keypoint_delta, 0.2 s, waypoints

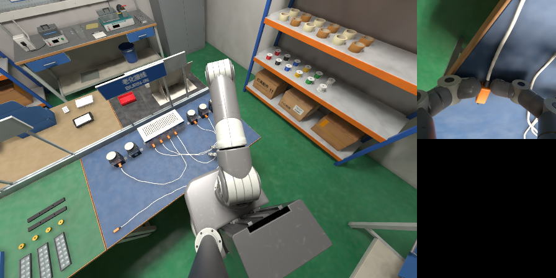R 131 977 422, 1 98 19, -95 -5 32, 10, tips 0 -19 158, 30 124 157, 0 15 161, -30 121 160. Base. Camera 1783, 0 86 50, 100 0 0

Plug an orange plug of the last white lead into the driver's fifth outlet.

R500500500496500502504501499t500501499i500499501m500497498r500502498 B500500500
